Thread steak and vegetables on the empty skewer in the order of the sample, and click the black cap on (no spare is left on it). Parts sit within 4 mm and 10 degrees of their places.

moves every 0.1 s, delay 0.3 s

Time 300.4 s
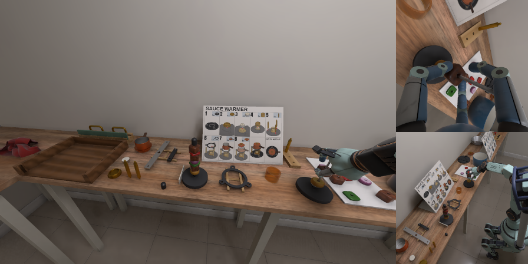C528 R620590344521572566584452526036t500472646i520512645m477514647e551517240

R500508500
R500504500
Rt500502500m502497499
Rt500501500m501499500
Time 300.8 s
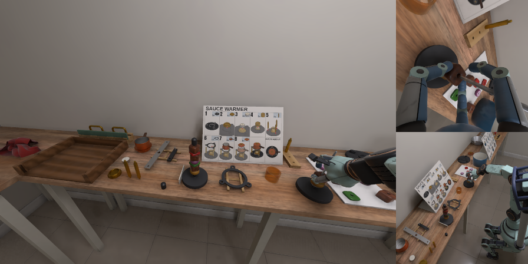C528 R620597344521572566584452525036t500472646i520512645m477514647e553518242

Rt500499500i501501500m499501500
Rt500498500i502501500m498501500
hold
hold
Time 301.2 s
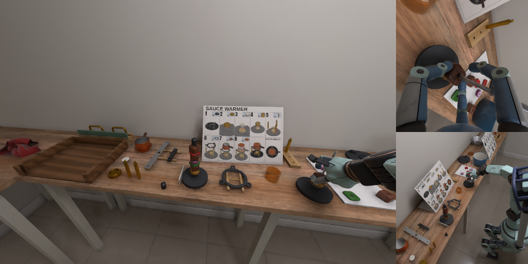C528 R620598344521572566584453526037t500471647i520512645m477514647e553518243

Ri502501500m499501500
R500499500
hold
hold
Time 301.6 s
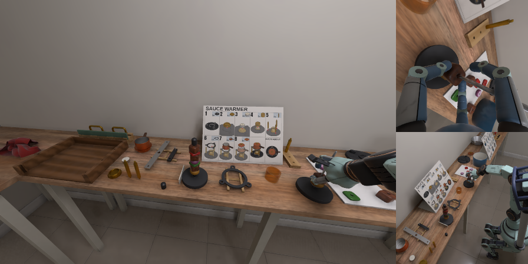C528 R620598344521572566584452526041t500469647i522513645m475515647e553518243

Ri503502501m498501500
Rm498500500
Ri503502501
Rt500499500i502501501m499500500
Rt500492502i508504503m494504502
Rt500477505i521512505m480512504
Rt500462503i535520502m467519502
Rt500459498i536521498m464520498
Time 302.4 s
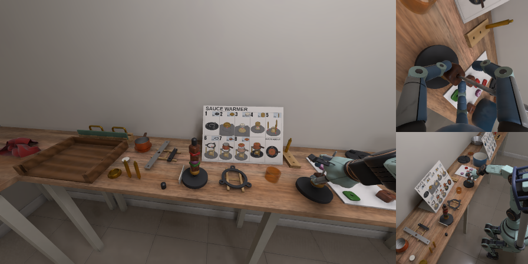C528 R620597344521572566584452526046t500469647i526515646m473516647e553518242

Rt500473495i525515495m474515495
Rt500486496
Ri505503498m495503498
hold
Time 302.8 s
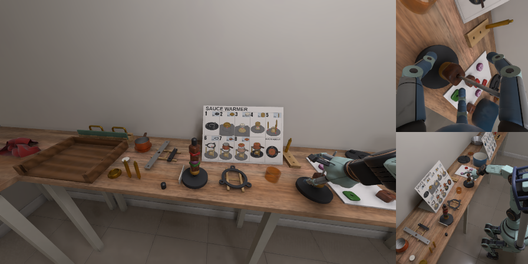C528 R620597344521572566584452526119t500431651i558534651m442533651e553518242

hold
R500494500t500506500i495497500m505497500
R500487499t500513500i489494500m511494500
R500480499i490494500m510494500
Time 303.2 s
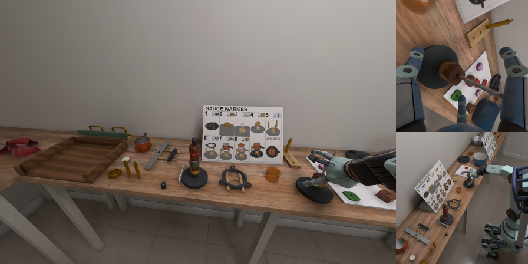C528 R620597344521572566584452526142t500417647i571541647m429541647e553518242

R500473500t500509499i491495499m509495499
R500464500t500506500i491494500m509495500
R500458500t500505500i490494500m510494500
R500454500t500506500i490494500m510494500
